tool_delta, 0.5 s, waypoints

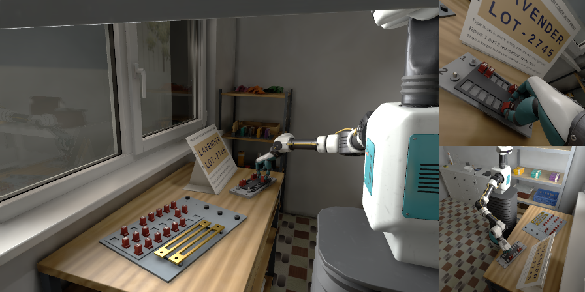R 228 490 1313, 1 100 0, -81 1 59, 6, tips 15 30 125, 16 58 125, 7 44 70, -10 40 62, -21 40 56. Base. Camera 544, 0 25 97, 100 -2 0

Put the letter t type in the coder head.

R500500510500500500494t501504499i501497499m500500500r500500500l500500500
